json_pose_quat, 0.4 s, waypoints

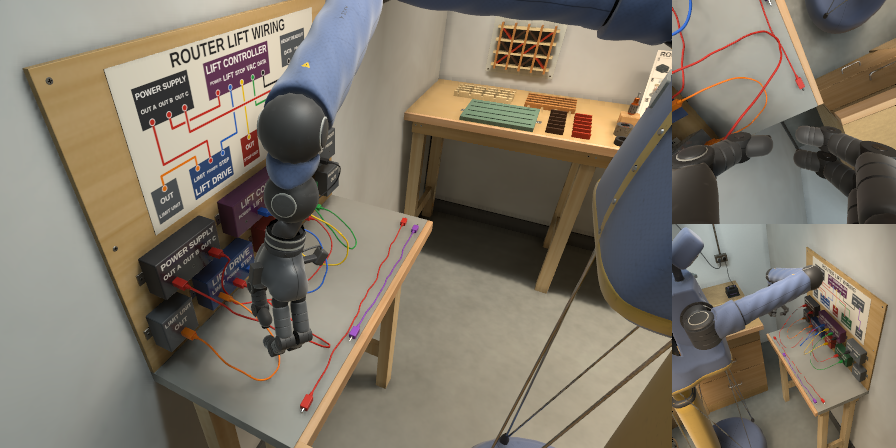R 630 291 198, 13 17 -98, -83 55 -1, 24, tips 0 -24 158, 15 22 160, -15 22 160. Base. Camera 332 683 768, 33 -74 -58, -91 -41 0
{"arm": {"position": [0.630, 0.291, 0.198], "rotation": [0.097, -0.472, 0.875, 0.047], "gripper": 0.024, "thumb": [0.000, -0.024, 0.158], "index": [0.015, 0.022, 0.160], "middle": [-0.015, 0.022, 0.160]}, "base": [0.000, 0.000, 0.000]}

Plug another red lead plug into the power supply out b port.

{"arm": {"position": [0.586, 0.278, 0.119], "rotation": [0.081, -0.656, 0.748, 0.067], "index": [0.015, 0.023, 0.159]}}
